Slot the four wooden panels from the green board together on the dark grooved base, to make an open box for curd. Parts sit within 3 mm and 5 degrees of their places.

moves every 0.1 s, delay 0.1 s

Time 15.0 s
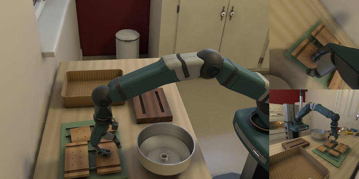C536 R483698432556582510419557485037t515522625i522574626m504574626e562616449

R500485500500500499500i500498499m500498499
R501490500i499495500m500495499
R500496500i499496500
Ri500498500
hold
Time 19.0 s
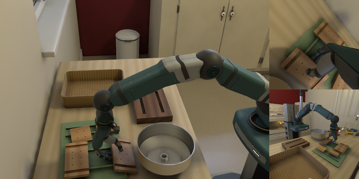C536 R486703432556582510419557485035t515522625i521572626m504572626e562616449

R504500501
hold
hold
R500500500
Rt501507500i500493500m500493500
Ri501490499m500490497
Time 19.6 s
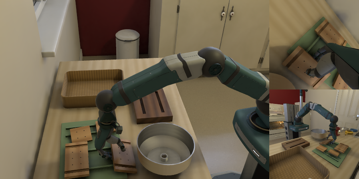C536 R487703432556582510419557485032t515523625i522571626m504570626e563615449

Ri500488497m501489496
Ri500488496m501489495
Ri499489496m501489495
Ri499491497m500490494
Rt500502499i499491497m500490494
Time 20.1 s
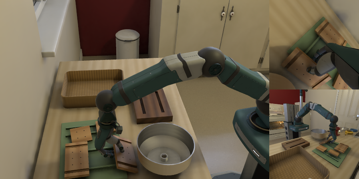C536 R487703432556582511419557485013t515527625i522555622m505555620e563615449

Rt501505499i499491497m500490494
Rt501509498i499491496m501490493
Rt502513497i499491495m501491493
Rt502518496i499490494m502491493
R500501500500500500500t502519496i499490494
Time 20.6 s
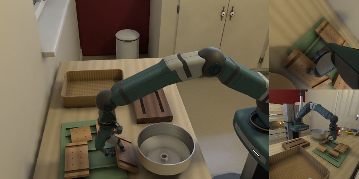C536 R487703432556582511420557485010t515523625i520548620m505549616e563615449

hold
R500500500
R500499500t500508499i497496498m501493497
R501497500i496495498m501493498
R502493500i497495498
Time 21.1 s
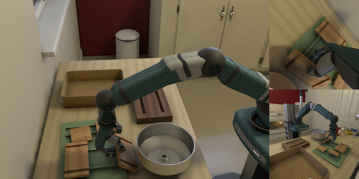C536 R487702432557581511420558485010t516521625i523546619m505547616e562615449

R504489501m499493497
R505485501m498492495
R506482501t499510499m499492494
R506480501
R505479501
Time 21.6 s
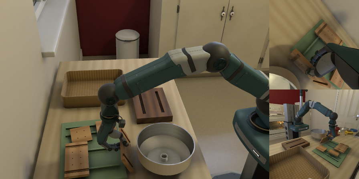C536 R490695432556582511419557485007t516520626i521543618m505542615e566610450

R503481501
R502485500
R501491500
hold
hold
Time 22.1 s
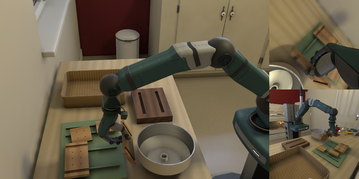C536 R491688432556582511419557485007t516520626i521543618m505542615e569607450

hold
R500493500
R500484501
R500470502
R501458505
R502450514
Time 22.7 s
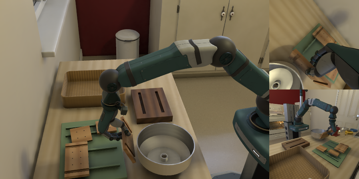C536 R491682433556582511419557485007t516520626i521543618m505542615e570605451

R504451526500499500500
R507470541
R509493554500499501500
R510509560501499501500
R510513561501499501500
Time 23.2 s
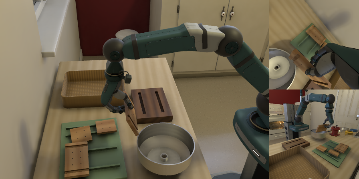C536 R493664450555583511419556484007t516520626i521543618m505542615e576599458

R510515561
R510515561501499501500
R510515561
R510515560501500502500
R509517558501500502500
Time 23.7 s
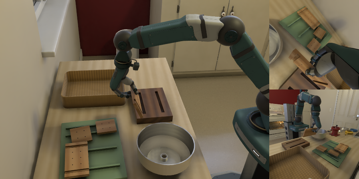C536 R498672482553583513418555484007t516520626i521543618m505542615e580596470

R509518553501499501500
R507520540501499501500
R504522527
R503519514
R501513505
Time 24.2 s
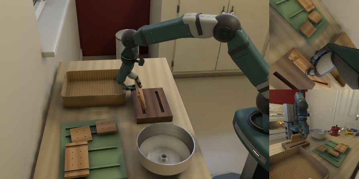C536 R502682506552584515417554485007t516520626i521543618m505542615e579598479

R500506501
R500502500500500500500
hold
hold
R500504500
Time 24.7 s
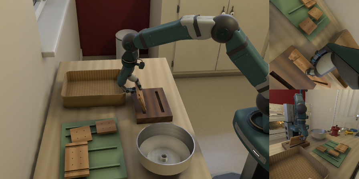C536 R502686507552584515417554485007t516520626i521543618m505542615e578599480

R499508499500499501500
R498507499500500501500
R498503499
R499501499500501500500
R501501498
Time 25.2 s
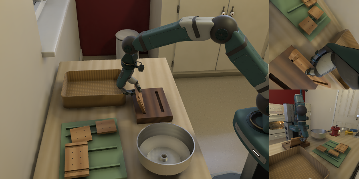C536 R501689507551585515416553485007t515520626i521543618m505542615e578600480

R501501498
R501502499500499500500
R500504501
R500504503500498500500
R499503502500498500500
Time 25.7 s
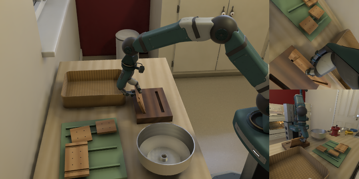C536 R502690507551585516417553484007t515520626i521543618m505542614e577600480

R498502500500497500500
R499501500
R500502501
R500501502
R500501502500501499500
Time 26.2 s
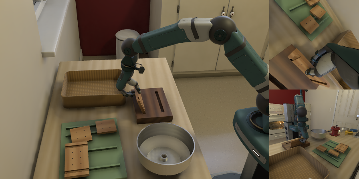C536 R501691507551584518417553482007t515520626i521543618m505542614e577601480

hold
hold
hold
R503499501
R507498502500500501500
R509498502m500501500
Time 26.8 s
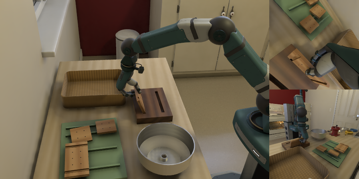C536 R502691508551584517417554482007t515520626i521542618m505542614e577600481

R509500501500500501500m500503500
R509502501m500503500
R510503501500500500500t499509499i499496498
R510503501500500500500i498494497m500499500
R510502501500500501500t500508499i498492496
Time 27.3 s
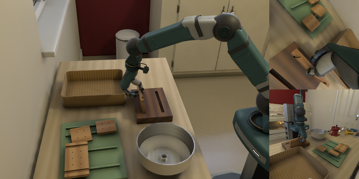C536 R506691508550585517416552483010t515521626i522546620m505545614e581597480

R507502501
Ri499495498m500498500
Ri497495497m500499500
hold
Rt499508500i498496498
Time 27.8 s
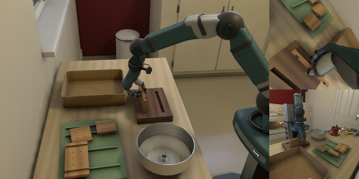C536 R508691509548586518416551484012t516517626i524546620m505543614e582596480

R501501500t500503500i499499500
R500501500t500499500i500501500m500501500
R501501500t500497499i502503500m500503500
R502500501t500495499i502505500m500505501
R503498501t500497498i503517503m500515506
R503495500t500504499i500520505m500517509
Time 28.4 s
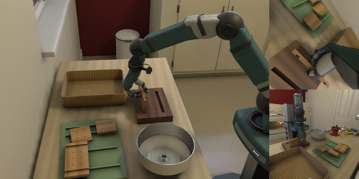C536 R508691509549585518416552483021t516513626i526551620m505547615e583596480

R502489500t499507499i497516504m499519508
R501482499t499507500i497508502m499513505
R496474494500499501500t499505500i497503501
R489470486500499502500t500503500i497502500m500504501
R477479470500499504500
